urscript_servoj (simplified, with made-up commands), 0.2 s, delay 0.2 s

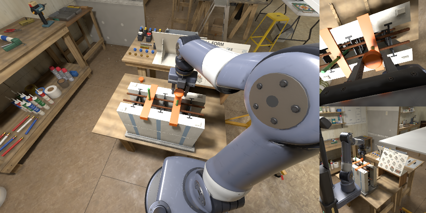R joints -25 17 91 0 72 25, 411 166 451, 1 1 -100, -1 -100 -1, 48. Torso joints 574. Base. Head 13 56. Camera 10 170 908, 55 12 -83, 22 -97 0
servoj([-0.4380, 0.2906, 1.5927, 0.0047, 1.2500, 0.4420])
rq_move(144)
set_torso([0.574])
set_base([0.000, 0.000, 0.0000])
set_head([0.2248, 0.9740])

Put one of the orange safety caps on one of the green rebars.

servoj([-0.4367, 0.2964, 1.6028, 0.0047, 1.2342, 0.4405])
rq_move(167)
